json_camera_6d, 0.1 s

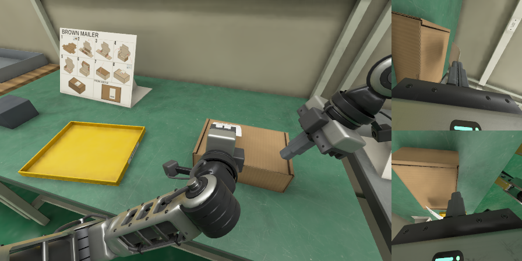R 204 51 389, -40 62 67, -1 73 -68, 0. L 64 8 415, 21 -43 88, 6 -89 -45, 0. Base. Head 12 41. Camera 448, 0 -75 -66
{"right": {"position": [0.204, 0.051, 0.389], "rotation": [0.918, 0.275, 0.286, -0.007, 0.732, -0.681], "gripper": 0.000}, "left": {"position": [0.064, 0.008, 0.415], "rotation": [-0.975, -0.150, 0.163, 0.061, -0.890, -0.452], "gripper": 0.000}, "base": [0.000, 0.000, 0.000], "head": [0.201, 0.722]}

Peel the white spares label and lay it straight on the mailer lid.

{"right": {"position": [0.203, 0.049, 0.392], "rotation": [0.918, 0.275, 0.286, -0.007, 0.732, -0.681], "gripper": 0.000}, "left": {"position": [0.113, 0.014, 0.420], "rotation": [-0.967, -0.172, 0.188, 0.070, -0.889, -0.453], "gripper": 0.000}, "base": [0.000, 0.000, 0.000], "head": [0.200, 0.722]}
